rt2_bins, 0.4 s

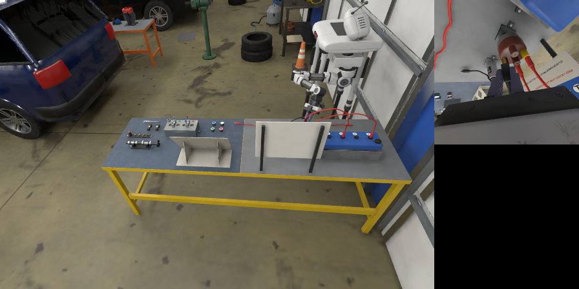R 666 -326 223, 45 -32 -83, 74 66 15, 16. Base. Camera 2075 -694 1356, -70 -16 -69, -13 99 -10

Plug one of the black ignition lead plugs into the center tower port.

0 168 116 134 81 109 156 255 128 128 128
